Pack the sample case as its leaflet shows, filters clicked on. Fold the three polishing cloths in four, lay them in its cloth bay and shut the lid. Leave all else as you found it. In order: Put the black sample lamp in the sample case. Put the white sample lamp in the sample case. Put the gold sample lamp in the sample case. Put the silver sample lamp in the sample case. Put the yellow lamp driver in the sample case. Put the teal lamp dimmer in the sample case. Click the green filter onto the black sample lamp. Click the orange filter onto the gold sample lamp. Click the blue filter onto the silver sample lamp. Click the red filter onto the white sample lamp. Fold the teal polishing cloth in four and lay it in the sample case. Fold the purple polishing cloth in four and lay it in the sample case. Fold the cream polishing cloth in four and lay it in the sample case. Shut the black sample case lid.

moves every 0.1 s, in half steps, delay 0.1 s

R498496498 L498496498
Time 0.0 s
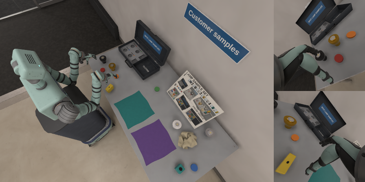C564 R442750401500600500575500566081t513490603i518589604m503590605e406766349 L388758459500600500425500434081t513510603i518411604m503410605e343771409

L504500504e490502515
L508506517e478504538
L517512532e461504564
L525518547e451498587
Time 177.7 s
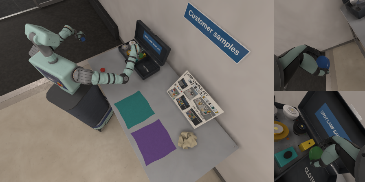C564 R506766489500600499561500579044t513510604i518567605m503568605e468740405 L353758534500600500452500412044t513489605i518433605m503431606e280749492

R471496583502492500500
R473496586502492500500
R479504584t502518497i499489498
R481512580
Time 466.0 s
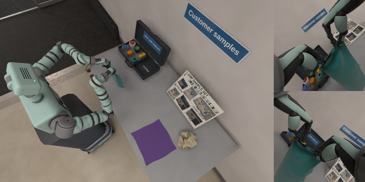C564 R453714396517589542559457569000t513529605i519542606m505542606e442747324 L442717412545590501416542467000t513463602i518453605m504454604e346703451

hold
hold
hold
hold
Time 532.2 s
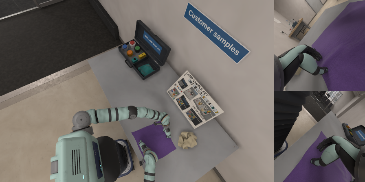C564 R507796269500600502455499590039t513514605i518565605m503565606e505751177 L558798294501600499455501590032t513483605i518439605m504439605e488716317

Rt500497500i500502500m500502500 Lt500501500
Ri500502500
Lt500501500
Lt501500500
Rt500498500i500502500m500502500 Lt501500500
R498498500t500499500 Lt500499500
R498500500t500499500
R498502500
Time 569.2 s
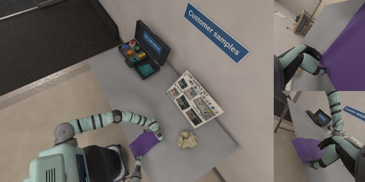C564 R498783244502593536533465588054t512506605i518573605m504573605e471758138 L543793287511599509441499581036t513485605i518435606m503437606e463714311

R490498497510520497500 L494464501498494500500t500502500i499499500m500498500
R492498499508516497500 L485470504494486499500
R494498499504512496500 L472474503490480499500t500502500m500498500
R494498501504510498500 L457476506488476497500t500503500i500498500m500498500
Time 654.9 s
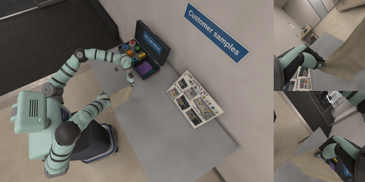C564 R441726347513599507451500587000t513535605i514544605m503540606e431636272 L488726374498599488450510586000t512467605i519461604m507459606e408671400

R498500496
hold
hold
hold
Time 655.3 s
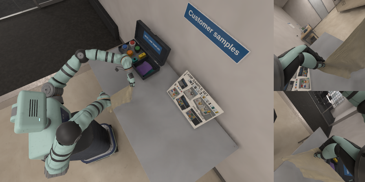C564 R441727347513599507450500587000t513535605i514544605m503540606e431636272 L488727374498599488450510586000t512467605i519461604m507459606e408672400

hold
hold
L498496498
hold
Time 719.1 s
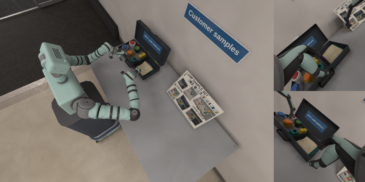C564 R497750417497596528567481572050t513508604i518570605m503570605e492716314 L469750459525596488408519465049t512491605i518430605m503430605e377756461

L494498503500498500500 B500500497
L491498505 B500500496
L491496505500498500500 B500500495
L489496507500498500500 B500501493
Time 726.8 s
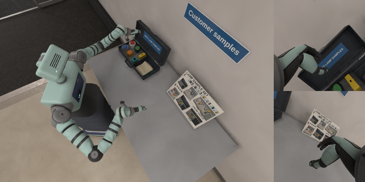C564 R503751334515596524597481517050t513508604i518570605m503570605e436716255 L504718496532594514420535451036t513485605i518437605m503435605e417732485

L547476535504494498500m500501500
L549480535504496498500
L549482535506496499500t500499500m500501500
L549486535506494501500
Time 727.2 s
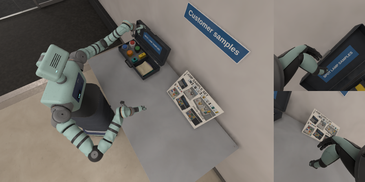C564 R503751334515596524597481517050t513508604i518570605m503570605e436716255 L515714504531593518422536449035t513485605i518437605m503436605e425725483

L549492535t500495499i500503499m500502499
L549500533500498500500t500498500i500502500m500502500
L549506533500500502500t500495500i500503500
L549512531498500502500t500500501i500500501
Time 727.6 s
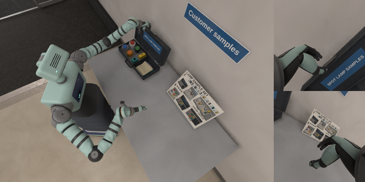C564 R503751334515596524597481517050t513508604i518570605m503570605e436716255 L526714513529594520423535447030t513482604i518439605m503438605e434717479

L543514527498500502500t500501500
L538514522500500502500i500499500
L527512515
L515508508
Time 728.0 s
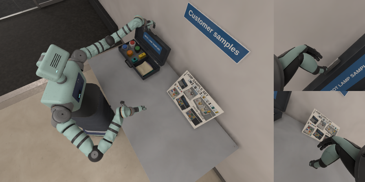C564 R503751334515596524597481517050t513508604i518570605m503570605e436716255 L536718519527595518422532447030t513482605i518439606m504439605e442709474

hold
L498496498500500500500
hold
hold
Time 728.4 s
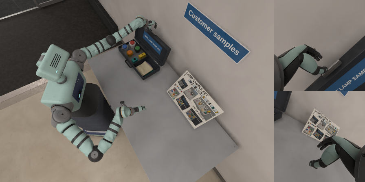C564 R503750334515596524597481517050t513508604i518570605m503570605e436716255 L537718520527595518422532447031t513482604i518439605m504439605e443708473

hold
hold
L496496496
L497496494
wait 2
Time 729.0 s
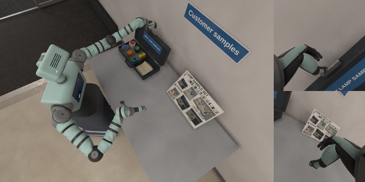C564 R503751334515596524597481517050t513508604i518570605m503570605e436716255 L538719520527595518422532447031t513482604i518439605m504439605e443708473

hold
L494500497
L492502495t500501500i500499500m500499500
L492506495498500502500
L492510495498500504500t500502500i500498500m500498500
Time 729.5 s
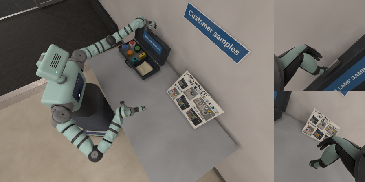C564 R503751334515596524597481517050t513508604i518570605m503570605e436716255 L537720519526595518422532447032t513483604i518439605m504438605e442710473

L490514495498500504500i500499500m500499500
L490516495498500504500t500502500i500498500m500498500
L492514495498500504500i500499500m500499500
L493514493496500504500
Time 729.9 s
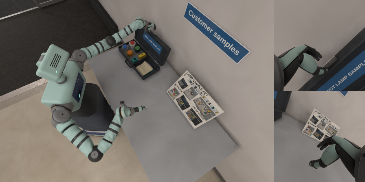C564 R503751334515596524597481517050t513508604i518570605m503570605e436716255 L536724519524596516421529446035t513485604i518437605m503437605e441711474

L493514493496500504500
L492514495497500506500
L492514495497500506500
L494510495498500504500
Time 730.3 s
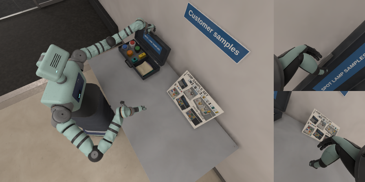C564 R503751334515596524597481517050t513508604i518570605m503570605e436716255 L535728518520597513420524445036t513485604i518436605m503436605e442712473

L494506497
L494502497
hold
hold
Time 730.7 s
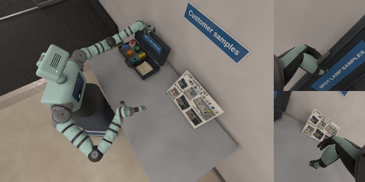C564 R503751334515596524597481517050t513508604i518570605m503570605e436716255 L534730518519597513419523445036t513485604i518436605m503436605e441713473

hold
L496494496500500502500
L494494495
L491494493
L489494493
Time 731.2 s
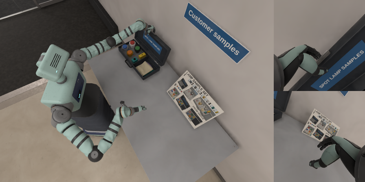C564 R503751334515596524597481517050t513508604i518570605m503570605e436716255 L534730517518598512419522445036t513485604i518436605m503436605e441714474

L489492491
L487492491
L487492491
L485492490i500502500
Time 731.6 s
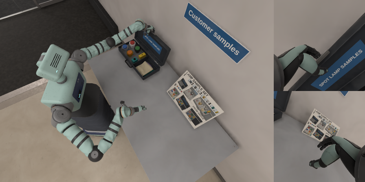C564 R503751334515596524597481517050t513508604i518570605m503570605e436716255 L532729516518598512419522445037t513485604i518435606m503435606e439716475

L485492490m500502500
L487492491
L487492491m500502499
L487492491i500502499m500502499
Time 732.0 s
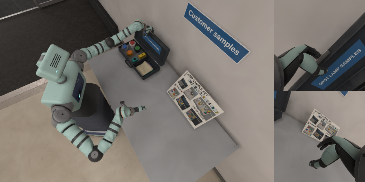C564 R503751334515596524597481517050t513508604i518570605m503570605e436716255 L530728515518598513419522445037t513485604i518436606m503435606e437718476

L487494491m500502499
L487492491i500502499
L487492491
L487494491i500502500m500502500
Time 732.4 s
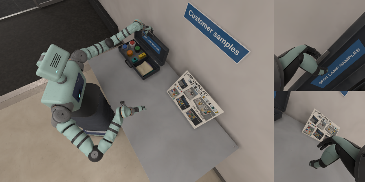C564 R503751334515596524597481517050t513508604i518570605m503570605e436716255 L528728513518598512419522445036t513485604i518436605m503436605e436720477

L487494491
L487492491
L487494491
L489494491
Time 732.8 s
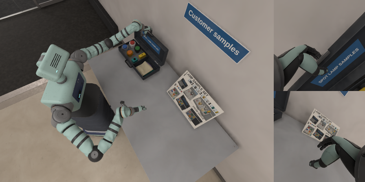C564 R503751334515596524597481517050t513508604i518570605m503570605e436716255 L526727512518598512419522445036t513485604i518437605m503437605e434722478

L489494491
L487494491i500501500
L487494491
L487494491
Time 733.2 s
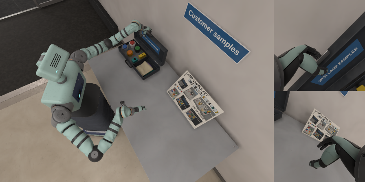C564 R503751334515596524597481517050t513508604i518570605m503570605e436716255 L524727511518598513419522445036t513485604i518437605m503437605e432723479

L487494491
L487494491
L487494491m500501499
L487494491
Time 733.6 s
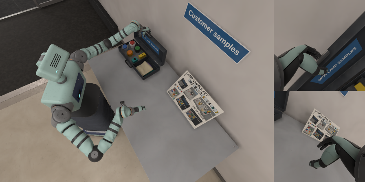C564 R503751334515596524597481517050t513508604i518570605m503570605e436716255 L522727509518598512419522445036t513485604i518437605m503437605e431725479

L487494491
L487494491m500501500
L489496491i500501500
L489496491
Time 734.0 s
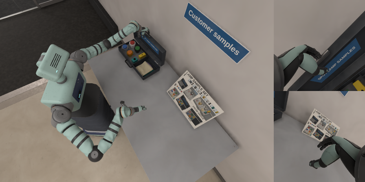C564 R503751334515596524597481517050t513508604i518570605m503570605e436716255 L520727508518598512419522445036t513485604i518437605m503436605e429726480

L487496491t500497500i500500501m500500501
L487494491t500496500i500503500m500501500
L487494491t501490499i500507499m500503499
L487496491t501491498
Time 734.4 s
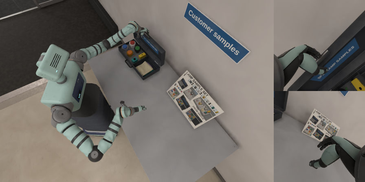C564 R503751334515596524597481517050t513508604i518570605m503570605e436716255 L518727506518598512419522445034t513483604i518437606m503436606e428727481

L487496491t501488497i500509498m500505499
L487496491t500495499i500505499m500502500
L489496493500500496500t500495499i500505499m500502500
L491496493502500496500t500501500i500502500m500500499
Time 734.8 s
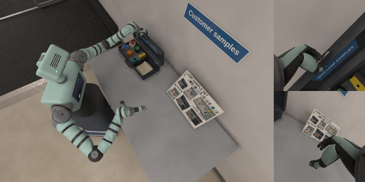C564 R503751334515596524597481517050t513508604i518570605m503570605e436716255 L516727505518598512419522445018t514472602i518443604m503440604e426729481

L489496493505500494500t500498499i500503499m500501499
L489498491505500494500t500501500i500501499m500499500
L487498491503500494500t500499500i499503499m500500501
L487498491503500494500t500500501i499501500
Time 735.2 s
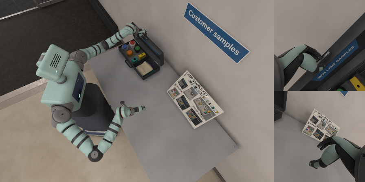C564 R503751334515596524597481517050t513508604i518570605m503570605e436716255 L514727504522596515420527446016t514471602i518444604m503441604e423732482

L489496493504500496500t500499500i500503500m500501500
L492498495502500496500t500498499i500503499
Lt500492498i500509498m500506499
L496496498m500506499
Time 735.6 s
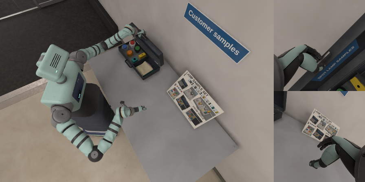C564 R503751334515596524597481517050t513508604i518570605m503570605e436716255 L513728503525595517421531446014t514470602i518445604m503441604e421733482

hold
Lt500496499i500505499m500504500
Lt500496499i500506499m500503500
Lm500503500
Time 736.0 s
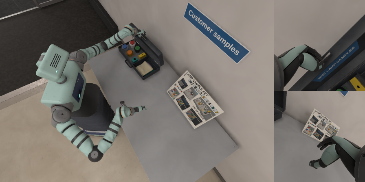C564 R503751334515596524597481517050t513508604i518570605m503570605e436716255 L513727503525595517421530446003t514465601i518449604m503448604e421733482

L494496495t501495498i500507498m500503499
L491498493502500498500t501494498
L485500490505502494500t501493498i499507498m500503500
L479502488507502491500
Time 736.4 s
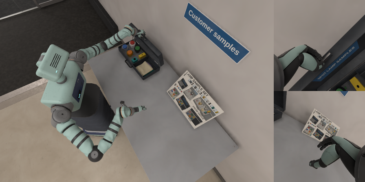C564 R503751334515596524597481517050t513508604i518570605m503570605e436716255 L512728502527595518422532447002t514465601i518450604m503449604e419735483

L474506483509500489500i499508498
L472508481509500489500t500494498i500507498
L472508481507500489500t500497500i500505499m500502500
L474508483507500487500t500499500i500503499m500501500
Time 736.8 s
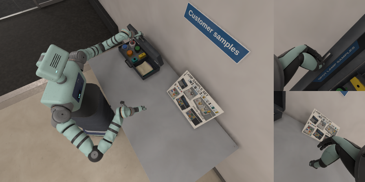C564 R503751334515596524597481517050t513508604i518570605m503570605e436716255 L507729499535591524425542450002t514465602i517451604m503450604e411741483

L474510483509500487500t500501500i500502499m500499500
L472512483509500489500t500502500i500501500
L472512483507500489500t500502501m500499500
L474512483507500487500i500500501e462522496
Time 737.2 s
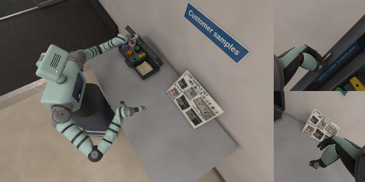C564 R503751334515596524597481517050t513508604i518570605m503570605e436716255 L502732496543585530429552453005t514467603i517450605m503449605e403747482

L476514483507500487500t499502501
L476516483509500489500m500501500
L476516483509500489500t499504501i500498500m500499501
L476516483507500487500
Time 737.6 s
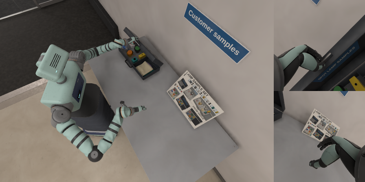C564 R503750334515596524597481517050t513508604i518570605m503570605e436716255 L497736492551579535434562456007t513469604i517450606m503449605e394752480

L483508488505500490500m500499500
Lt500502500
hold
hold
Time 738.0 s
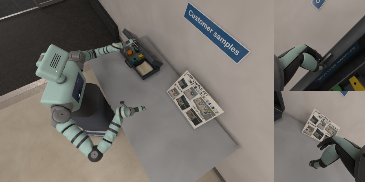C564 R503750334515596524597481517050t513508604i518570605m503570605e436716255 L494737491555575537438566458012t512473605i517448606m503448605e391754479

L496498498500500498500
L492502495502500496500
L489510493505500494500
L487516491505500492500
